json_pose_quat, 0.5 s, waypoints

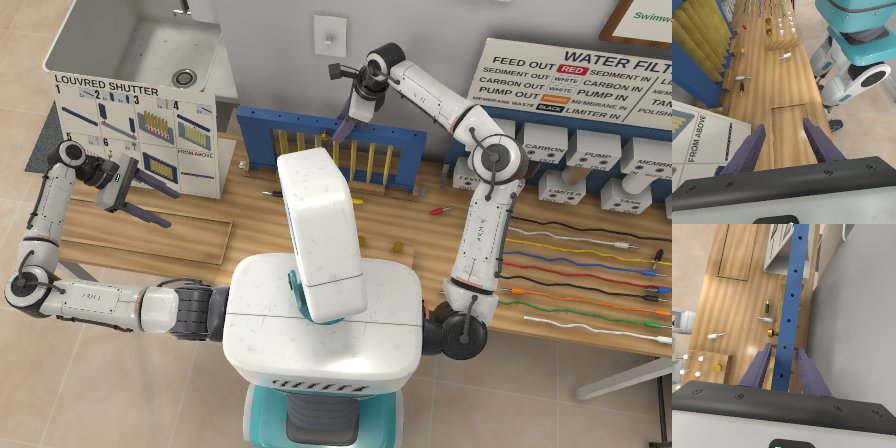R 543 1 1027, 3 34 -94, 99 -10 0, 45. L 358 406 913, -6 -66 -75, -100 9 0, 70. Base. Camera -210 -33 2106, 42 2 -91, 6 -100 0
{"right": {"position": [0.543, 0.001, 1.027], "rotation": [0.116, -0.731, -0.660, -0.128], "gripper": 0.045}, "left": {"position": [0.358, 0.406, 0.913], "rotation": [0.263, 0.631, -0.690, 0.240], "gripper": 0.070}, "base": [0.000, 0.000, 0.000]}

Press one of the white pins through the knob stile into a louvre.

{"right": {"position": [0.539, -0.008, 1.052], "rotation": [0.116, -0.728, -0.663, -0.128], "gripper": 0.050}}
